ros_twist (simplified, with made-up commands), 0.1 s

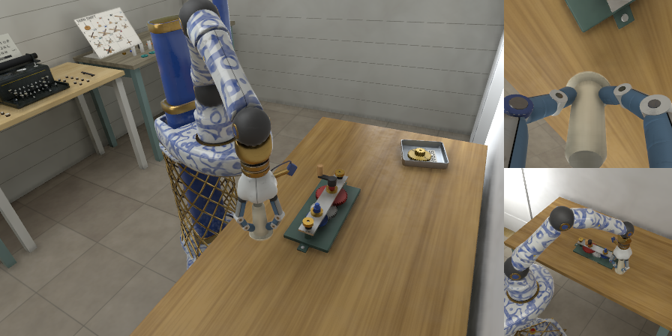R 533 -182 936, -1 0 -100, 79 -62 0, 28, tips 0 -22 146, 19 10 145, -20 12 145. Base. Camera 1027 -524 1504, -68 46 -57, 60 79 -8

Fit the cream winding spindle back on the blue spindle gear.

twist: {linear: {x: 0.044, y: 0.230, z: 0.064}, angular: {x: 0.00, y: 0.00, z: 0.00}}
gripper: {position: 0.014}
thumb: {thumb_x: 0.000, thumb_y: 0.000, thumb_z: 0.000}
index: {index_x: 0.000, index_y: 0.000, index_z: 0.000}
middle: {middle_x: 0.000, middle_y: 0.000, middle_z: 0.000}
cmd_vel: {linear: {x: 0.000, y: 0.000}, angular: {z: 0.00}}
